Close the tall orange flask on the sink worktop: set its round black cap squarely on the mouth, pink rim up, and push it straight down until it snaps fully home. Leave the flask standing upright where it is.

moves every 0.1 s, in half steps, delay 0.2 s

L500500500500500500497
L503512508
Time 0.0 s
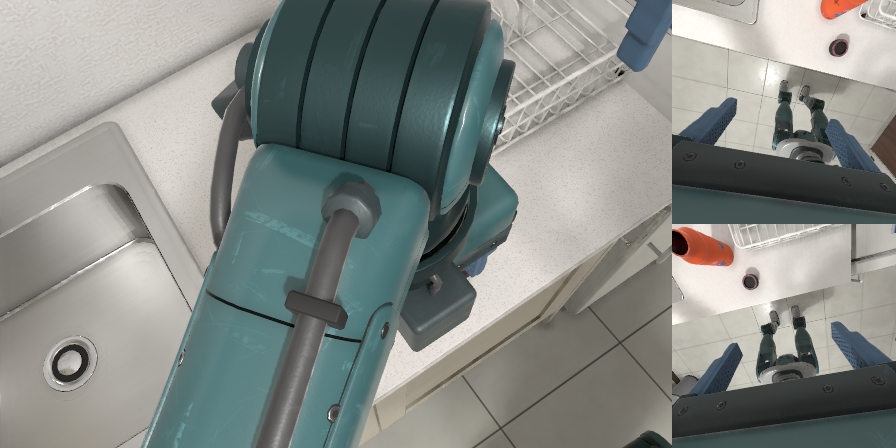C564 R556585325500600500585500553110e630543321 L500591278500600501585499553110e477549207

L508528517500502500494
L515548531500506500500
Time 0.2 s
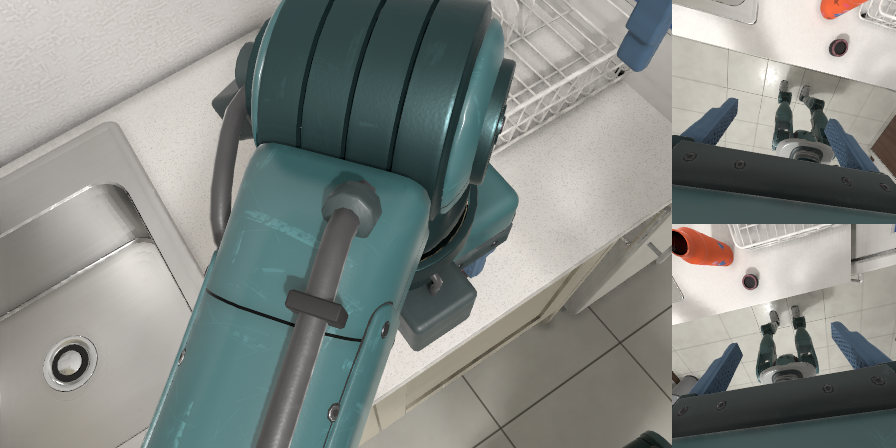C564 R556585325500600500585500553110e630543321 L500592278500600501585499553107e477549207

L520566544500506500495
L525578553500506500500e504504556
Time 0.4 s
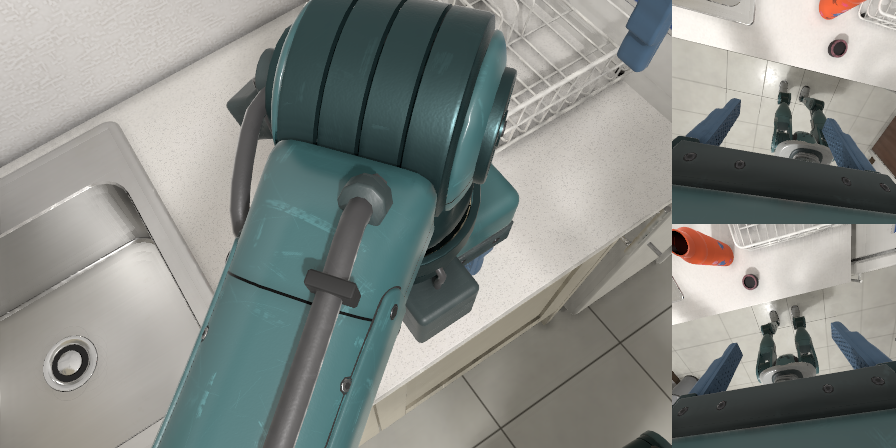C564 R556585325500600500585500553110e630543321 L501595280500600501586499552102e477550208

L527582553500508500494e506504562
L525582553500508500500e504510565
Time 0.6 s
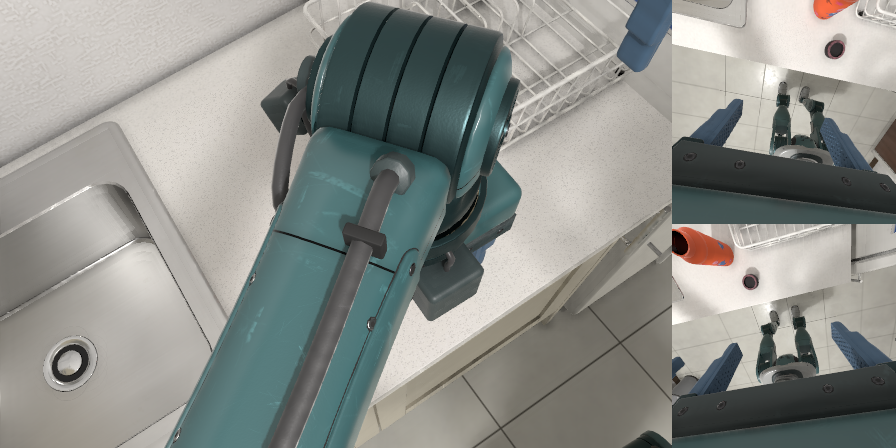C564 R556585325500600500585500553110e630543321 L504603285500600501587499550097e477550213

L525582553500508500495e505514568
L524582554502508501500e509518569
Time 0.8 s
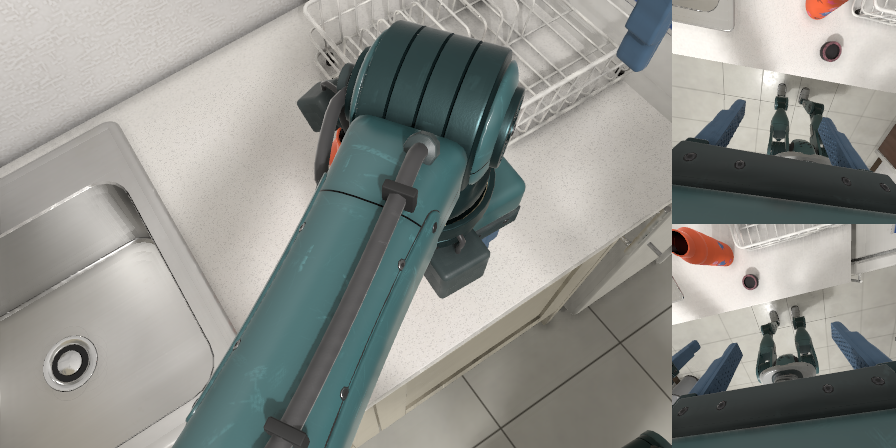C564 R556585325500600500585500553110e630543321 L507612291500600500588500547091e478551220

L524580554502508501500e510522570
L525580553500506500500e514528572
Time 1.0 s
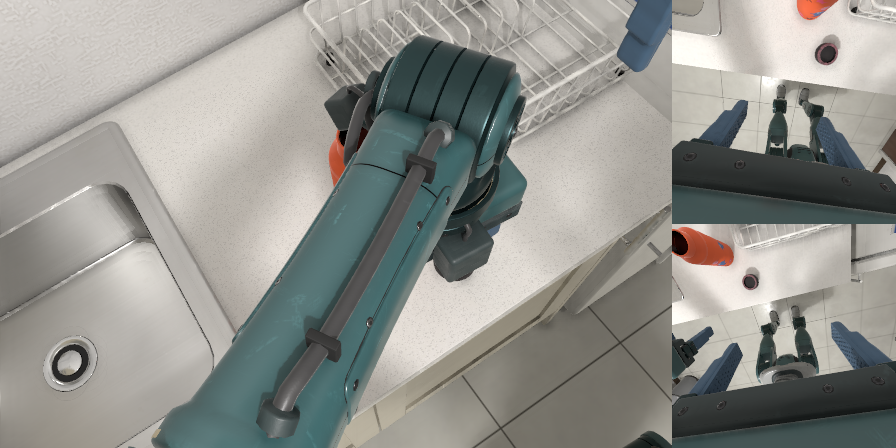C564 R556585325500600500585500553110e630543321 L510623298500600500590500543085e479553231

L527580553501506498500e517532571
L526582555503508499500e519536570
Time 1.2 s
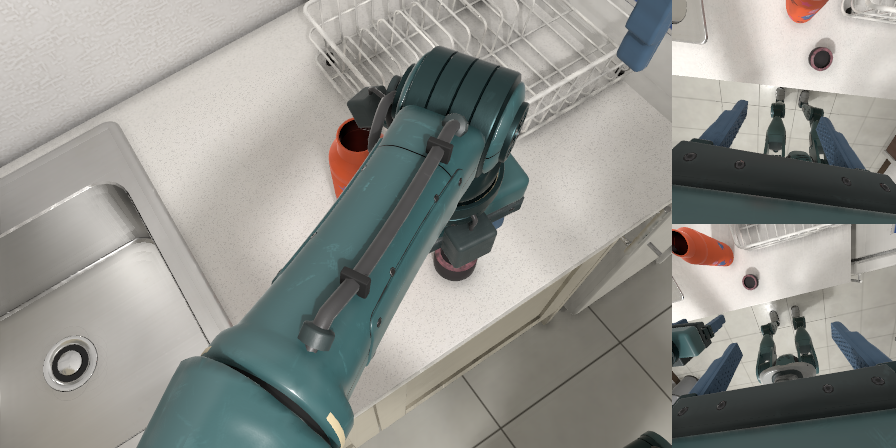C564 R556585325500600500585500553110e630543321 L513632304500600500591500541085e480556239

L524582554502508501500e521540571
L523582552500508500500e522546569
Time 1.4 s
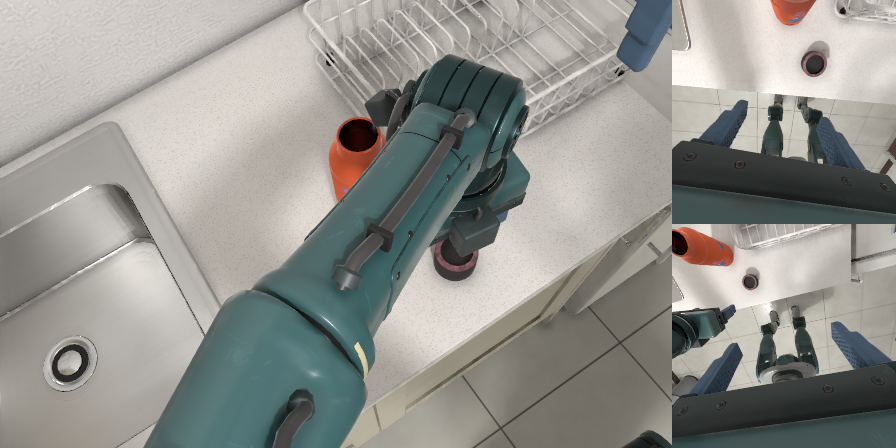C564 R556585325500600500585500553110e630543321 L516641309500600500592500538085e482560247

L524584550500508500500e524550565
L520586544502506501500e525552557
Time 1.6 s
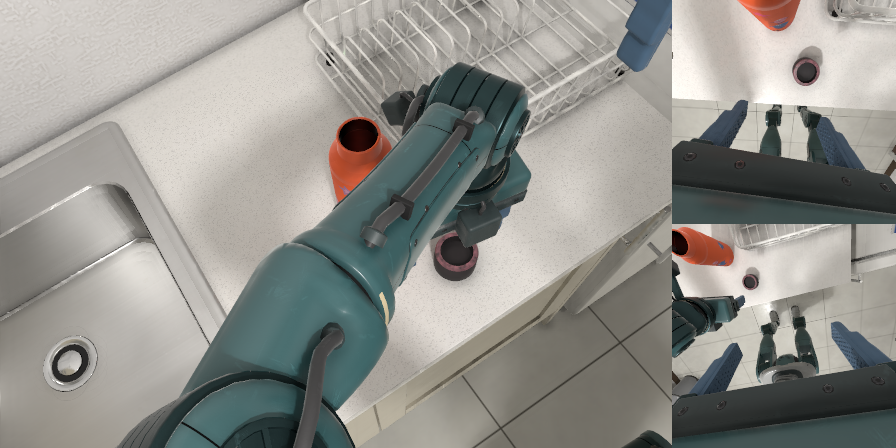C564 R556585325500600500585500553110e630543321 L518649315500600500594500535085e485565254

L514586537502504501500e522554549
L507576525e515546535
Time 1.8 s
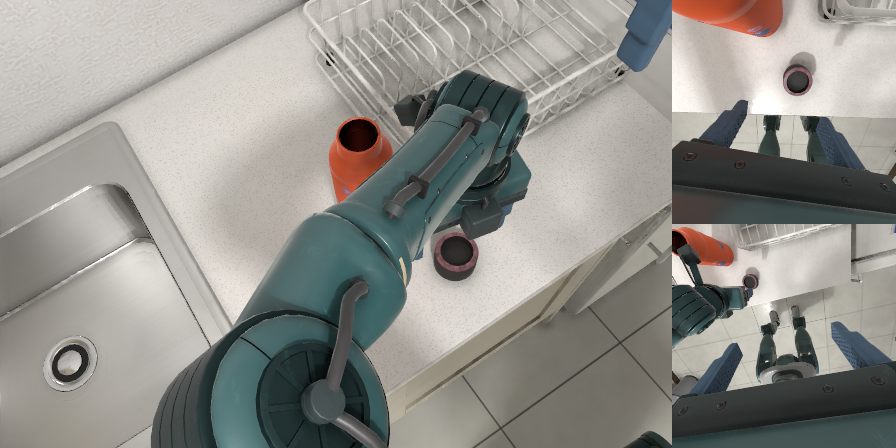C564 R556585326500600500585500553110e630543321 L521659320500600499594500533085e488570261

L502558514
L499534506
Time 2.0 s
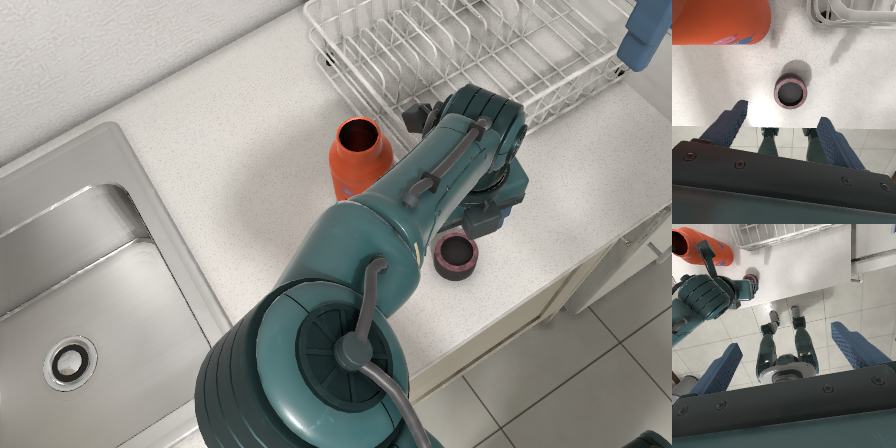C564 R556585325500600500585500553110e630543321 L522666322500600499595500532085e489574263

L499512502
hold
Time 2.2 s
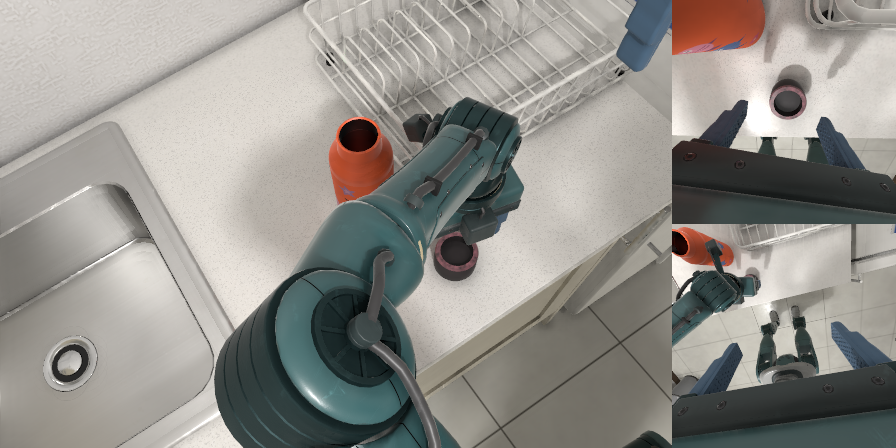C564 R556585325500600500585500553110e630543321 L522672323500600500595500532085e490579267

hold
L500502500
